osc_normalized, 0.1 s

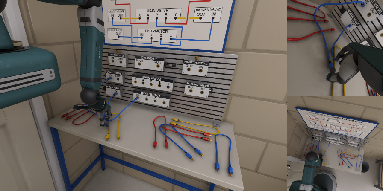R 457 90 14, 5 -7 -100, 95 30 3, 15, tips 18 26 107, 17 68 108, 6 43 74. Camera -61 -391 466, 82 42 -39, 47 -88 2

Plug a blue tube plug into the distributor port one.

[0.001, 0.002, -0.028, 0.000, 0.000, 0.000, 0.68, 0.000, 0.000, 0.000, 0.000, 0.000, 0.000, 0.000, 0.000, 0.000]
